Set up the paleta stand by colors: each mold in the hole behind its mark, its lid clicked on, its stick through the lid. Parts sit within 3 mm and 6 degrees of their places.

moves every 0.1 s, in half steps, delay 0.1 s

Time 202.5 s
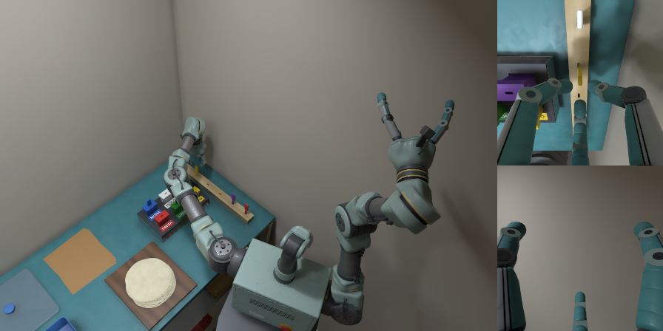C550 R601640408515482597590544494142t500418647i571541647m429541647e587712382 L462851544500600500519500598025t500520646i517490647m482490647e451799474

L501508496
L501520496
L504536495500498500500
L504542495
L504544495
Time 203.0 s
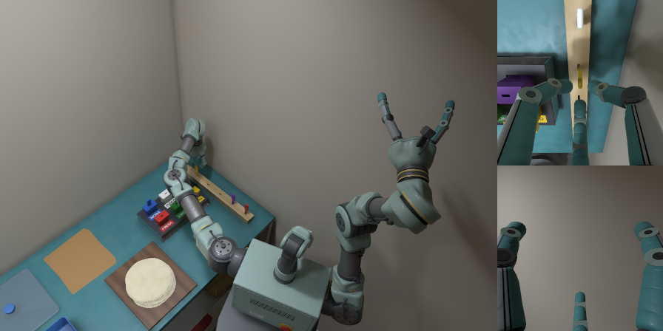C550 R601640408515482597590544494142t500418647i571541647m429541647e587712382 L462855544500600500519500598025t500520646i517490647m482490647e451801474

L502538497t500496500i496502500m504502500
L501528496m505503500
L501518496t500496500i496502500m505503500
Lt500495500i496503500m505503500
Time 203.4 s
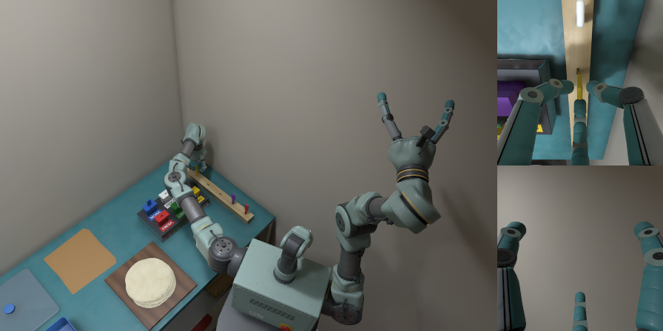C550 R601640408515482597590544494142t500418647i571541647m429541647e587712382 L462861544500600500518500598019t500517646i515491647m485491647e451804474

Li496503500m505503500
Lt500496500i495503500m505503500
Lt500495500i495502500m505503499
Lt500499500i499500499
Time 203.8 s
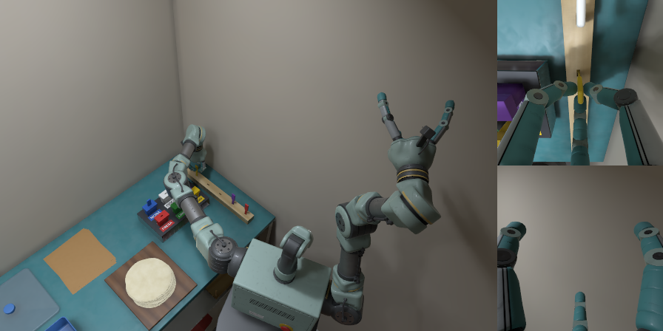C550 R601640408515482597590544494142t500418647i571541647m429541647e587712382 L462862543500600500518500598008t500512647i511494647m490495647e450805474

Lt500490494i487508491m514508491
Lt500480487i474516479m526515479
Lt500472480i466520468m532519469
L501488498i467520468
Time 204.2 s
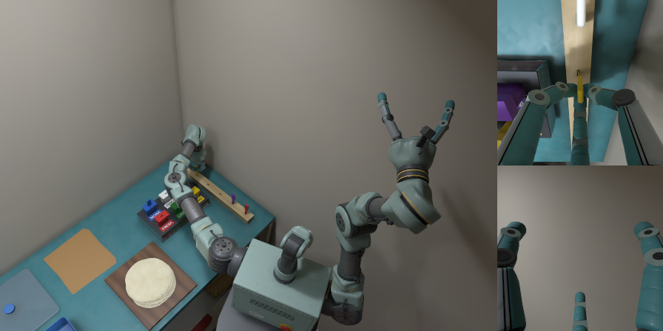C550 R601640408515482597590544494142t500418647i571541647m429541647e587712382 L462862543500600500518500598000t500509645i506494645m497499643e450805474

L501476498t500475481i472521470m528515471
L501454498t500476483i474520473m527514474
L502432497500498500500t500502503i506503504m497497505
L502408491499486502500t500501503i505505504m498497505
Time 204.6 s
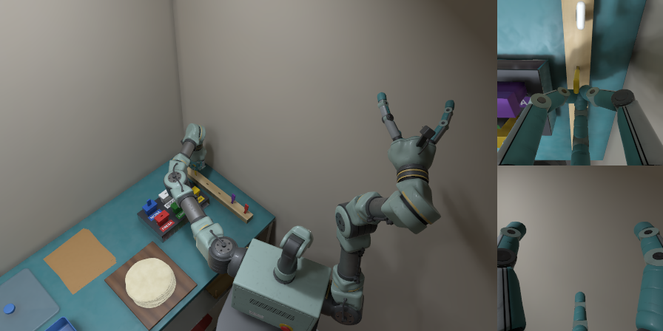C550 R601640408515482597590544494142t500418647i571541647m429541647e587712382 L462860544500600500518500598000t500507644i501492643m499501642e451803474

L501390486499464502500t500498502i503506503m498497504
L501398478499454502500t500493499i498507500
L501430483t500488493i487510491m511505493
L500464487t500476484i471518476m525514479
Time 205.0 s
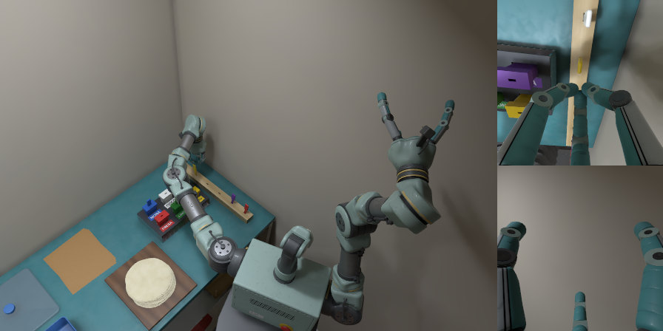C550 R601640408515482597590544494142t500418647i571541647m429541647e587712382 L462844542500600500502500600000t500510648i508494649m496498647e450795473

Lt500467475i461523460m535520463
Lt500470478i464521464m533518467
Lt500476484i471516474m527514476
Lt500483489i478512482m520510484
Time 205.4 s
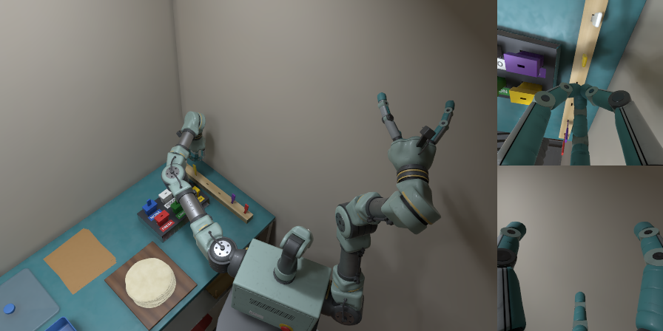C550 R601640408515482597590544494142t500418647i571541647m429541647e587712382 L462841541500600499497501600000t500508647i506498647m497499645e450794473

Lt500488492i484509488m514506490
L496498502500504500500t500492494i489507491m510503493
L489504511500512500500t500503497i501500496m498496498
L485522516500522500500t500513500i512494500m486490502
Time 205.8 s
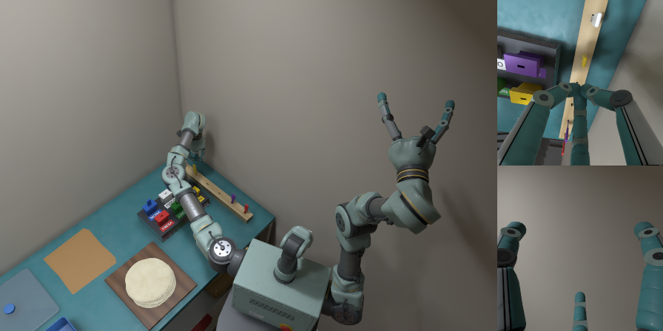C550 R601640408515482597590544494142t500418647i571541647m429541647e587712382 L462841542500600499498501600000t500509646i508498647m497498645e450794473

L488542516501532498500t500515501i514492501m483489502
L493552510503532500500t500511502i511493502m487492503
L496548505503528500500m494497501
L498530499503518500500t500499500i501498500
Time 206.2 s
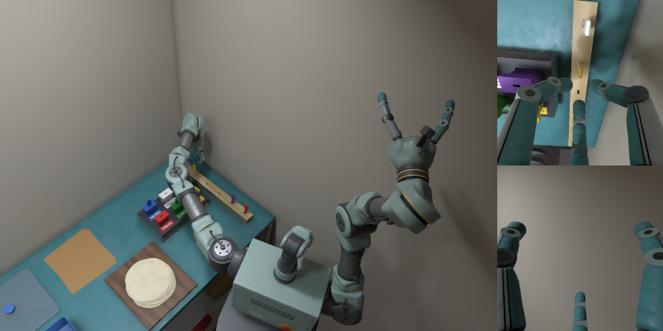C550 R601640408515482597590544494142t500418647i571541647m429541647e587712382 L460848544500600499513501599029t500523647i520491647m482488647e452796475

L500514497t500499500i499499500m500501500
L501502496500504500500
Lt500499500
Li499500500
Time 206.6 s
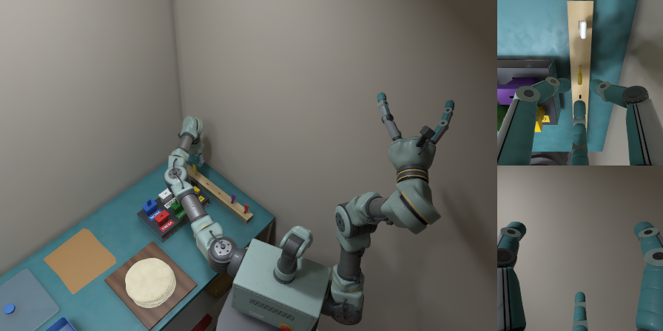C550 R601640408515482597590544494142t500418647i571541647m429541647e587712382 L459851545500600500519500598029t500522647i520489647m481488647e451798474

hold
L502500497m501501500
L501510496t500499500i499500500
L501524496
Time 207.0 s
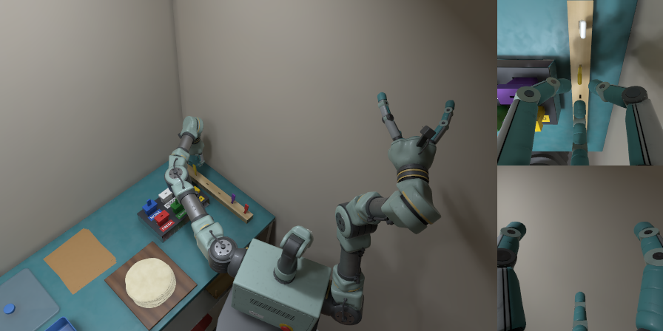C550 R601640408515482597590544494142t500418647i571541647m429541647e587712382 L460851545500600500519500598027t500521647i519489647m482489647e452798475

L501538496
L502546497
L502544497
L502538497t500495500i495503500m505503500
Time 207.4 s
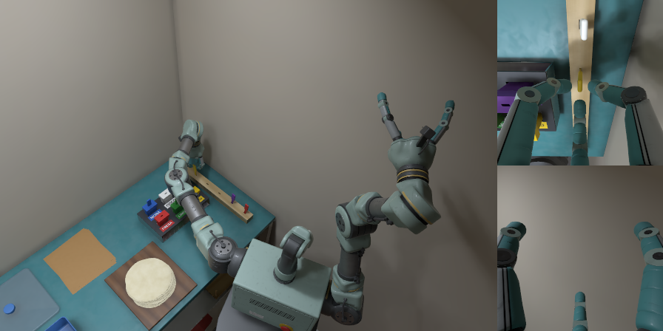C550 R601640408515482597590544494142t500418647i571541647m429541647e587712382 L459858545500600500519500598026t500521647i518489647m482489647e452802475

L502526497
L501516496t500495500i495503500m505503500
Lt500495500i495503500m505503500
Lt500495500i495503500m505503500
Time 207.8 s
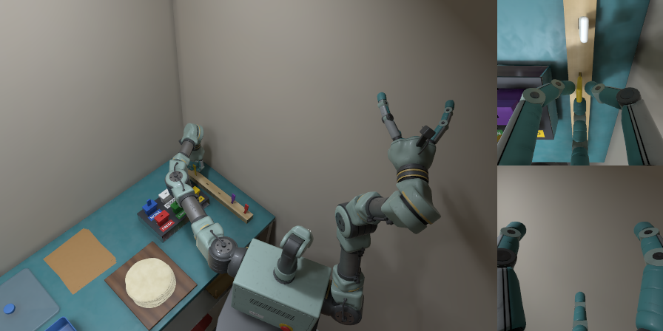C550 R601640408515482597590544494142t500418647i571541647m429541647e587712382 L460862545500600500519500598013t500514647i513493647m488492647e452804474

L501498496t500495500i495503500m505503500
Lt500495500i495503500m505503500
Lt500499499i497502498m503502498
Lt500494496i491505494m508505494
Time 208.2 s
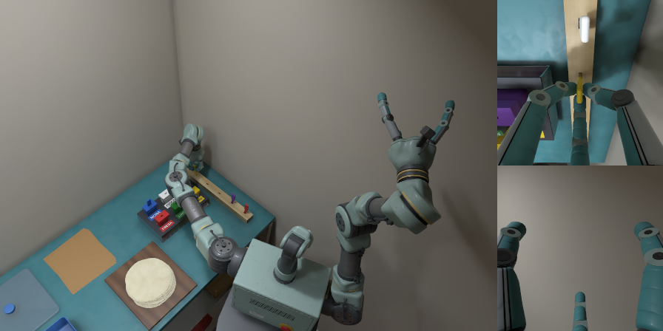C550 R601640408515482597590544494142t500418647i571541647m429541647e587712382 L460862544500600500519500598006t500511647i510494648m491494648e451804474

Lt500489493i485509490m514508490
Lt500487493i483510489m516509490
L502486497
L502470497i485510490
L502448497m514508491
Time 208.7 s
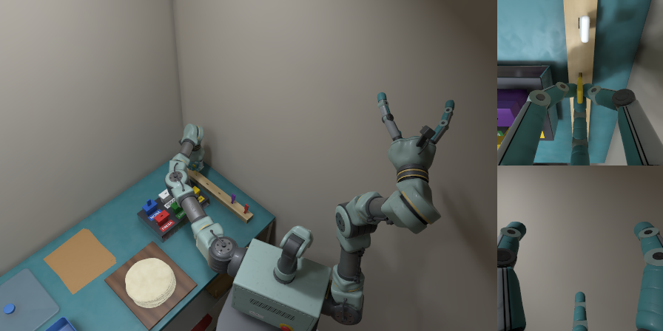C550 R601640408515482597590544494142t500418647i571541647m429541647e587712382 L460862544500600500519500598003t500510646i508495646m493496646e451803474

L501426496502498501500
L502404491502482501500
L502388481499460502500
L504386465499438502500
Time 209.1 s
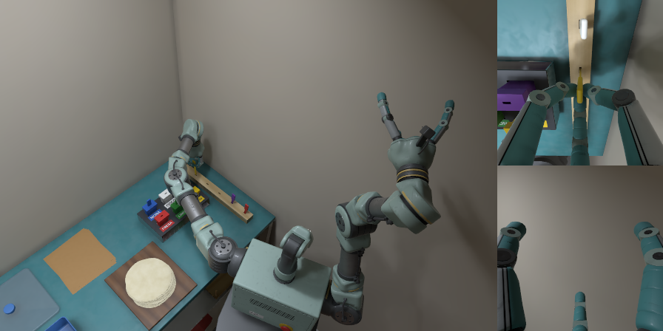C550 R601640408515482597590544494142t500418647i571541647m429541647e587712382 L460853544500600500517500598003t500510646i508495646m493496646e451799474

L503394450499424502500
L503414434498416503500
L504436422498412503500i485511489
L503456417498410503500e446484456
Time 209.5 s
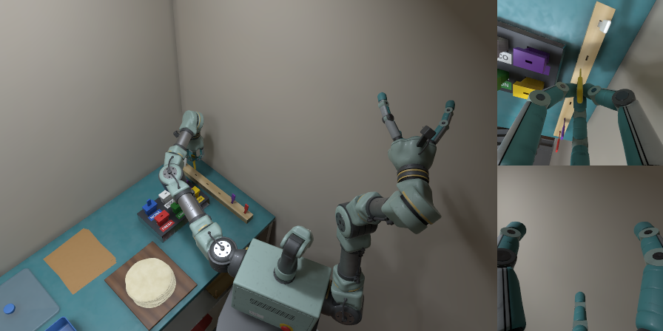C550 R601640408515482597590544494142t500418647i571541647m429541647e587712382 L460835537499600499476500597003t500510646i509495646m493496646e444791469

L504472412499410504500
L504482412499410504500
L505490411499412504500e448504450
L506496414499414504500
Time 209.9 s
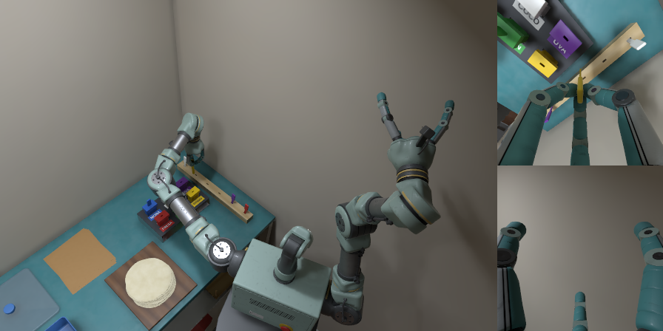C550 R601640408515482597590544494142t500418647i571541647m429541647e587712382 L460831526497600498438500578003t500510646i508495646m493496646e437790463

L505500418499418504500
L504504425500426503500i486512490
L503506437500436503500
L502510451500450503500
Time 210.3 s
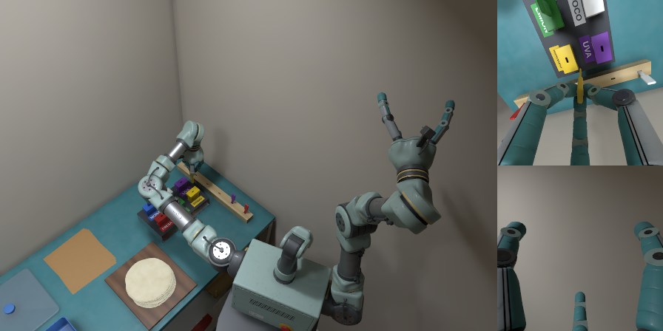C550 R601640408515482597590544494142t500418647i571541647m429541647e587712382 L461831513496600497410498544003t500510646i509495646m493496646e430792456

L503512467499464502500
L501510478499478502500
hold
L502500494500496500500
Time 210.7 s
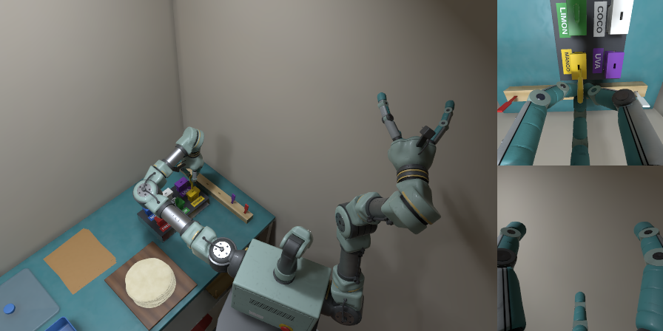C550 R601640408515482597590544494142t500418647i571541647m429541647e587712382 L461834507496600496402497522003t500510646i509495646m493496646e427794453

hold
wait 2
L502498497
L504502498
L506506499
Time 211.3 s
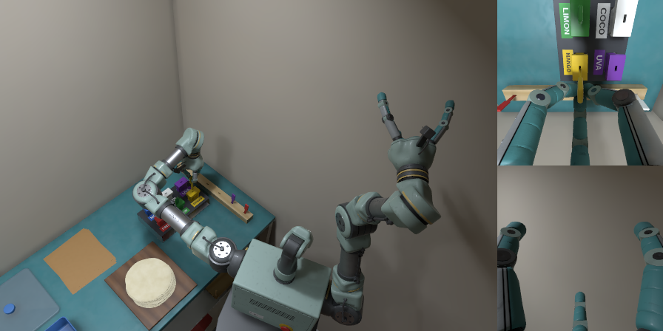C550 R601640408515482597590544494142t500418647i571541647m429541647e587712382 L461834507496600496402497520003t500510646i509495646m493496646e427794452

L506508499t500487493i486512489m513507492
L504508498
L501506498
L501504498
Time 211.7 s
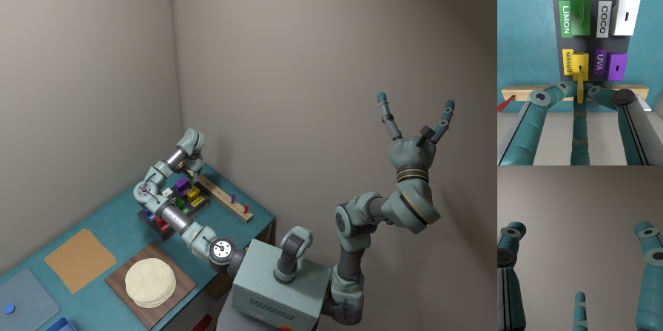C550 R601640408515482597590544494142t500418647i571541647m429541647e587712382 L462836507496600496402497520003t500510646i509495646m493496646e427795453

L501504498
L502504497
L502506497
L501508496
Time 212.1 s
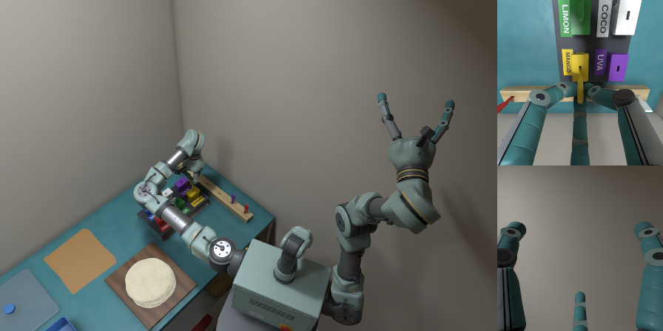C550 R601640408515482597590544494142t500418647i571541647m429541647e587712382 L462837507496600496402497520003t500510646i509495646m493496646e427795453

hold
hold
Li486513489m512507492
hold
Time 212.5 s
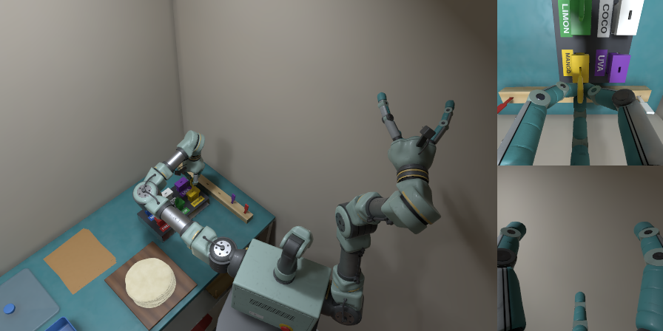C550 R601640408515482597590544494142t500418647i571541647m429541647e587712382 L462838507496600496402497520003t500510646i509495646m493496646e427796452

hold
L501508498500498500500
L501520498498496499500
L498538499500494497500
L498550499
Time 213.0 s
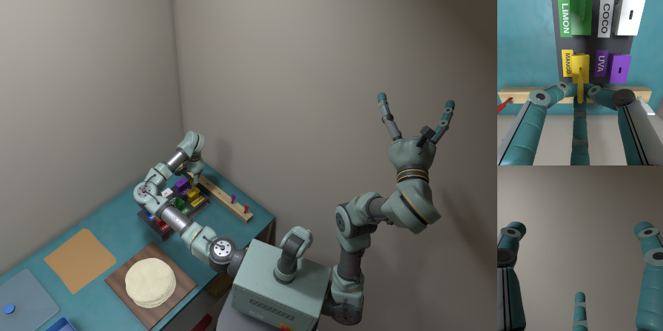C550 R601640408515482597590544494142t500418647i571541647m429541647e587712382 L462840507496600495402497519003t500510646i509495646m493496646e427797452

L500554497
L501552498
L501540498
L502528497m511507493
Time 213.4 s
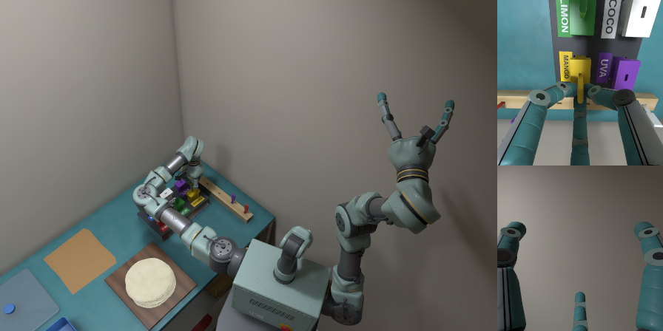C550 R601640408515482597590544494142t500418647i571541647m429541647e587712382 L462848507497600495402498517003t500510646i509495646m493496646e426799451

hold
hold
hold
hold
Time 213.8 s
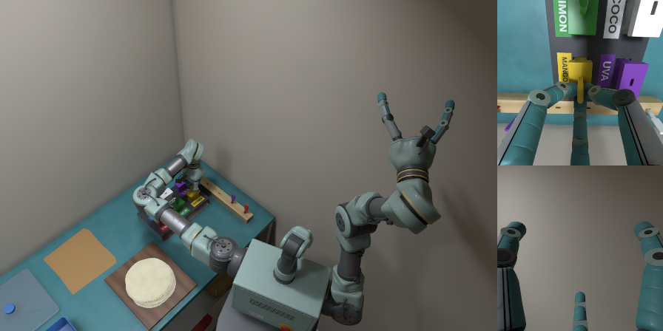C550 R601640408515482597590544494142t500418647i571541647m429541647e587712382 L462852507497600495402498517003t500510646i509495646m493496646e426800451

Lt501490494i489510492m508505495
Lt500496499i496504498m503502499
Lt500501500i501500500m499500500
Lt500502500i502499500m498499500
Lt500503499i503499499m497498499
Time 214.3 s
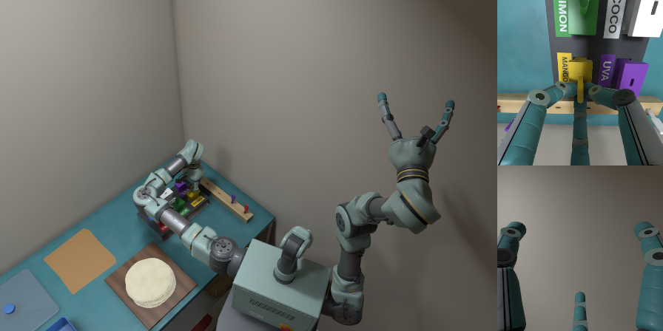C550 R601640408515482597590544494142t500418647i571541647m429541647e587712382 L462852507497600495402498517006t500512647i510495647m492496646e426800451

Lt500504500i503498500m496498500
Lt500506500i506497500m493496500
Lm494496501
Li503498500
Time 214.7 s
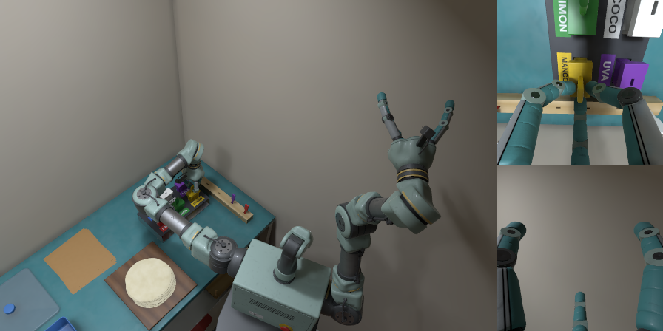C550 R601640408515482597590544494142t500418647i571541647m429541647e587712382 L462852507497600495402498517019t500518646i515492646m486492646e426800451

hold
L501494498
L501484498
L501468498m499500500
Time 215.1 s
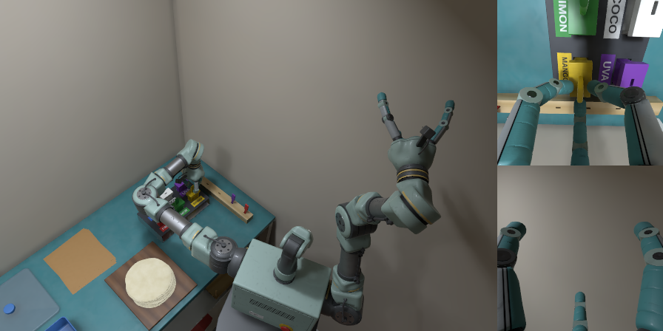C550 R601640408515482597590544494142t500418647i571541647m429541647e587712382 L462852507497600495402498517022t500519646i516491646m484491647e426800451

L505446496500506500500
L514430495500516500500t500501500i501499500m498499500
L533434493501534498500
L555448491500554497500
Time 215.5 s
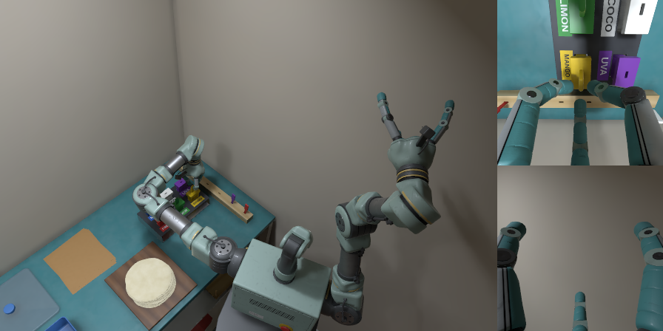C550 R601640408515482597590544494142t500418647i571541647m429541647e587712382 L463844507497600496402498521023t500520646i517491646m483490647e426798452

L573466490500570497500
L586478490500580497500
L591486489501586496500
L594492489501588496500
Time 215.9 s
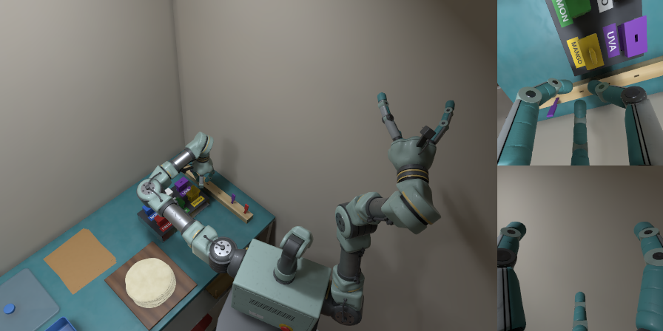C550 R601640408515482597590544494142t500418647i571541647m429541647e587712382 L475839506497600497420500560025t500520646i517490646m482490647e431796457

L594498489501588496500
L594502489501588496500
L594508489501588496500
L591514489501586496500
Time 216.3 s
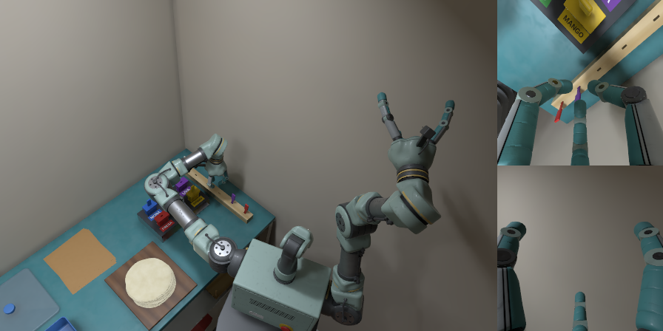C550 R601640408515482597590544494142t500418647i571541647m429541647e587712382 L488839505498600498451501587025t500520646i517490646m482490647e436795462

L587522489501582496500
L580530491502578497500
L567540491502568497500e535508527
L552546492501558498500
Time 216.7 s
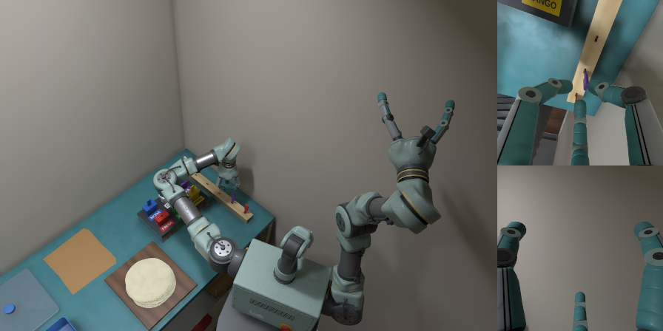C550 R601640408515482597590544494142t500418647i571541647m429541647e587712382 L503844504499600499498501600025t500520646i517490646m482490647e444796469

L532544494501542498500
L519536495501530498500
L508524496
hold
